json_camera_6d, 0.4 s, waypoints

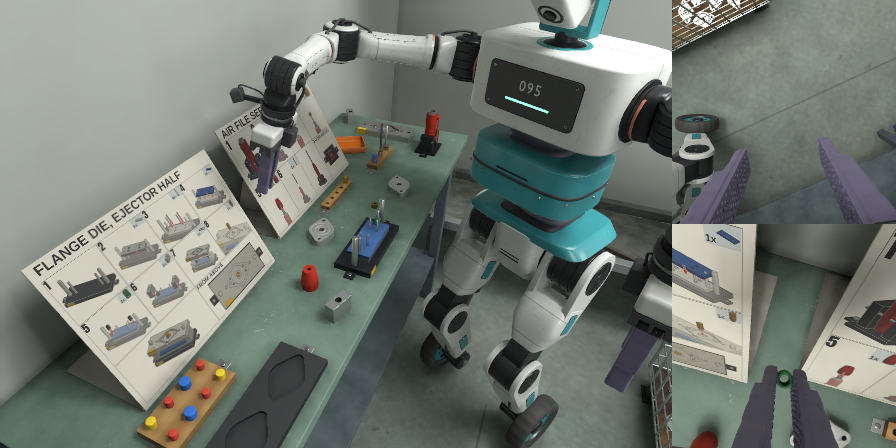R -159 -87 1011, -23 74 63, 30 -57 77, 14. L 401 191 626, 1 80 59, -67 45 -59, 67. Base. Camera 706, -1 -80 -59
{"right": {"position": [-0.159, -0.087, 1.011], "rotation": [-0.925, -0.370, 0.088, 0.299, -0.565, 0.769], "gripper": 0.014}, "left": {"position": [0.401, 0.191, 0.626], "rotation": [0.741, 0.394, -0.543, -0.671, 0.445, -0.592], "gripper": 0.067}, "base": [0.000, 0.000, 0.000]}

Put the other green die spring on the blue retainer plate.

{"right": {"position": [-0.104, -0.080, 0.996], "rotation": [-0.964, -0.117, -0.241, -0.128, -0.588, 0.799], "gripper": 0.000}, "left": {"position": [0.402, 0.191, 0.626], "rotation": [0.741, 0.394, -0.543, -0.671, 0.445, -0.593], "gripper": 0.067}, "base": [0.000, 0.000, 0.000]}
